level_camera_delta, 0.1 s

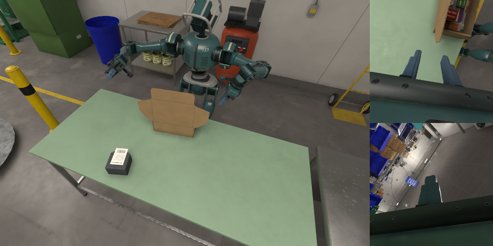R -372 535 806, -1 -13 -99, 80 -59 7, 0. L 214 646 758, -40 91 9, 22 0 98, 40. Base. Camera 1857, 2 74 68, 100 -2 0

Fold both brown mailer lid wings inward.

R477517493514512447501 L500500500 B500500500
